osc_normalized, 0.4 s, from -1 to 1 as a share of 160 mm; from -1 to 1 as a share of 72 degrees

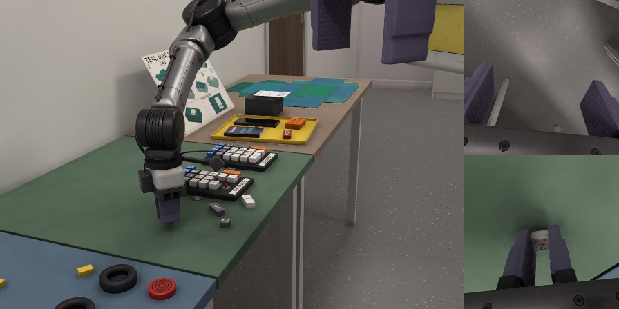R 481 -277 790, 0 0 -100, 1 100 0, 17. L 402 200 1155, 0 0 -100, 0 -100 0, 94. Camera 677 563 1207, -35 -88 -33, -92 38 -4

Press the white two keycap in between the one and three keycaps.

[-0.229, -0.181, 0.232, 0.000, -0.002, -0.152, 0.78, 0.000, 0.000, 0.000, 0.000, 0.000, 0.000, -1.00]
